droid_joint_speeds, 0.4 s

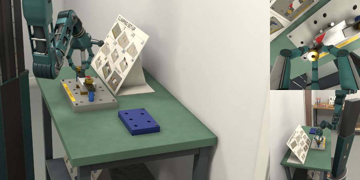R joints -104 5 123 -20 -92 -156, 34 350 111, 0 0 -100, -30 -95 0, 46, tips 0 -31 153, 27 16 153, -28 16 153. Torso joints 812. Base. Camera 1056 -1236 787, -40 83 -38, 90 44 3

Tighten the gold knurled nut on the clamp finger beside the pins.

[0.00, 0.01, -0.01, 0.00, 0.00, 0.00, 0.69, 0.000, 0.000, 0.000, 0.000, 0.000, 0.000, 0.000, 0.000, 0.000, 0.000, 0.000, 0.000, 0.000]
